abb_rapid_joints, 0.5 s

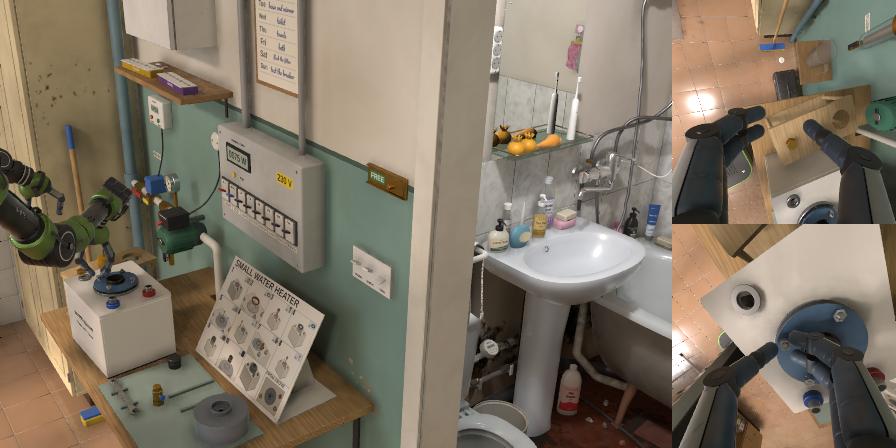R joints -33 35 60 38 -109 74, 522 137 246, 0 0 -100, 83 -55 0, 12, tips 0 -15 146, 12 14 147, -12 14 147. L joints 33 6 111 37 -75 121, 550 440 322, 31 14 -94, 87 -44 22, 42, tips 0 30 146, 12 -28 146, -12 -29 147. Torso joints 841. Base. Camera -408 -1610 1207, 68 62 -40, 67 -74 1
T_ROB_R: MoveAbsJ [-32.5,35.1,59.9,38.3,-109.1,74.4], vmax, fine, tool0;
T_ROB_R: g_MoveTo 11.8;
T_ROB_R: Set_thumb [0.0,-15.0,145.7];
T_ROB_R: Set_index [11.5,13.9,146.5];
T_ROB_R: Set_middle [-11.5,13.8,147.1];
T_ROB_L: MoveAbsJ [32.8,6.1,111.1,36.8,-75.3,120.7], vmax, fine, tool0;
T_ROB_L: g_MoveTo 41.6;
T_ROB_L: Set_thumb [0.0,30.0,145.6];
T_ROB_L: Set_index [11.5,-28.5,146.4];
T_ROB_L: Set_middle [-11.5,-28.9,146.6];
Set_torso [841.2];
Set_base [0.0,0.0,0.0];

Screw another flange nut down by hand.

T_ROB_R: MoveAbsJ [-32.2,32.9,62.0,39.6,-103.1,81.8], vmax, fine, tool0;
T_ROB_R: g_MoveTo 0.8;
T_ROB_R: Set_thumb [0.0,-11.2,145.8];
T_ROB_R: Set_index [11.5,5.8,146.6];
T_ROB_R: Set_middle [-11.5,8.3,146.7];
T_ROB_L: MoveAbsJ [32.8,6.2,110.9,36.8,-75.3,120.7], vmax, fine, tool0;
T_ROB_L: g_MoveTo 42.0;
T_ROB_L: Set_thumb [0.0,29.9,145.0];
T_ROB_L: Set_index [11.5,-28.7,146.4];
T_ROB_L: Set_middle [-11.5,-29.0,146.7];
Set_base [0.1,0.0,0.0];
